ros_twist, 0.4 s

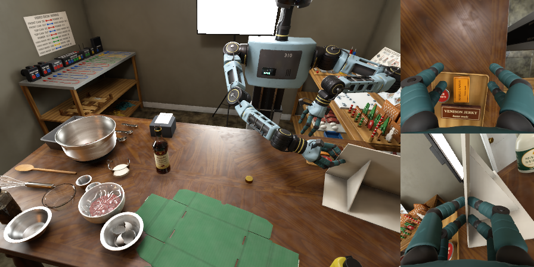R 562 219 1035, 12 97 -23, 83 -22 -51, 0, tips 19 -7 130, 19 7 130, -19 7 131, -19 -7 132. L 317 150 1019, -1 -24 -97, -100 5 0, 75, tips 18 45 131, 19 -47 131, -19 -46 131, -19 46 131. Base. Camera 1268 -166 1581, -81 -17 -56, -20 98 -1

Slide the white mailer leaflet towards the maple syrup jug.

right_twist: {linear: {x: 0.000, y: 0.000, z: 0.000}, angular: {x: 0.00, y: 0.00, z: 0.00}}
right_gripper: {position: 0.038}
right_thumb: {thumb_x: 0.000, thumb_y: -0.067, thumb_z: 0.004}
right_index: {index_x: 0.000, index_y: 0.072, index_z: 0.006}
right_middle: {middle_x: 0.000, middle_y: 0.073, middle_z: 0.004}
right_ring: {ring_x: 0.000, ring_y: -0.076, ring_z: 0.004}
left_twist: {linear: {x: 0.000, y: 0.000, z: 0.000}, angular: {x: 0.00, y: 0.00, z: 0.00}}
left_gripper: {position: 0.042}
left_thumb: {thumb_x: 0.000, thumb_y: -0.035, thumb_z: 0.000}
left_index: {index_x: 0.000, index_y: 0.029, index_z: 0.000}
left_middle: {middle_x: 0.000, middle_y: 0.032, middle_z: 0.000}
left_ring: {ring_x: 0.000, ring_y: -0.032, ring_z: 0.000}
cmd_vel: {linear: {x: 0.000, y: 0.000}, angular: {z: 0.000}}
